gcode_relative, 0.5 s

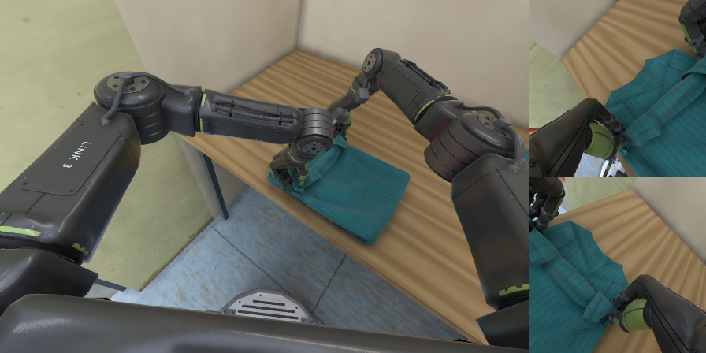R 623 -178 56, -19 -29 -94, 36 87 -35, 0, tips 15 37 125, 22 52 126, 4 52 127, -13 47 122, -28 49 110. L 439 -47 56, -19 -28 -94, -66 -67 33, 2, tips 16 -34 124, 21 -50 126, 4 -52 127, -13 -47 122, -27 -49 110. Base. Head 6 54. Camera 97 6 544, 58 6 -82, 10 -100 0

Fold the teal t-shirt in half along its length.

T1 G91 G1 X0.9 Y2.7 Z-4.3 A0.1 B-0.4 C0.1 S0.0
T1 M100 (thumb) -0.1 -0.9 1.5
T1 M100 (index) 0.2 0.5 1.0
T2 G91 G1 X0.1 Y0.2 Z-4.0 A0.0 B0.0 C0.0 S0.0
T2 M100 (thumb) -0.4 1.2 1.5
